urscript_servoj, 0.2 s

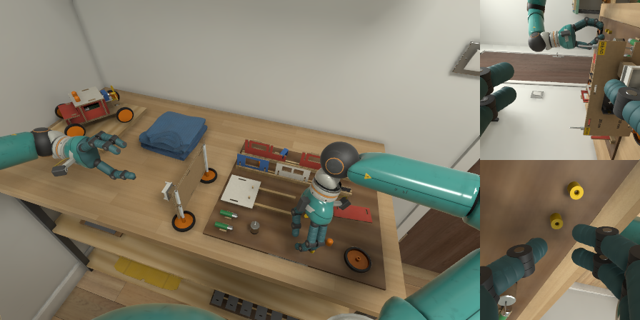R joints 114 95 -83 128 -65 78 38, 370 -247 53, -20 17 -96, -95 -29 14, 21, tips 0 -20 146, 12 18 147, -12 18 146. L joints 104 87 -90 90 13 81 69, 474 183 190, -26 -96 1, 0 -1 -100, 77, tips 0 48 145, 12 -47 147, -12 -46 146. Torso joints 354. Base. Camera 63 -92 621, 71 0 -71, 3 -100 3
servoj([1.9845, 1.6628, -1.4476, 2.2260, -1.1418, 1.3675, 0.6650]) # right
rq_move(213) # right
set_thumb([0.000, -0.020, 0.146]) # right
set_index([0.012, 0.018, 0.147]) # right
set_middle([-0.012, 0.018, 0.146]) # right
servoj([1.8103, 1.5112, -1.5707, 1.5750, 0.2289, 1.4051, 1.2058]) # left
rq_move(99) # left
set_thumb([0.000, 0.048, 0.145]) # left
set_index([0.012, -0.047, 0.147]) # left
set_middle([-0.012, -0.046, 0.146]) # left
set_torso([0.354])
set_base([0.000, 0.000, 0.0000])

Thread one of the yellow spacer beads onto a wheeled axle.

servoj([1.9621, 1.6566, -1.4556, 2.2280, -1.1639, 1.3457, 0.6635]) # right
set_index([0.012, 0.019, 0.146]) # right
rq_move(97) # left
set_index([0.012, -0.047, 0.146]) # left
set_middle([-0.012, -0.047, 0.146]) # left
set_base([0.000, 0.000, -0.0001])
